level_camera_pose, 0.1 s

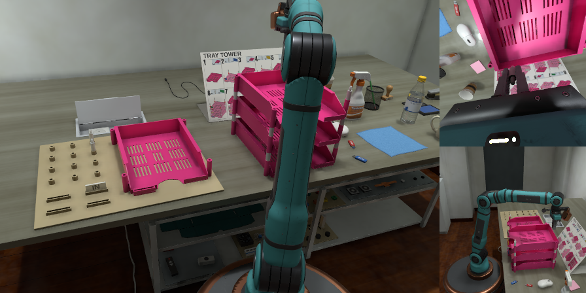R 278 396 1375, 0 100 0, -94 -1 -35, 14. Camera 734, 2 52 85, 100 -4 0
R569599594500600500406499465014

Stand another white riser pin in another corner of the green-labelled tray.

R584604601500600500406500465001
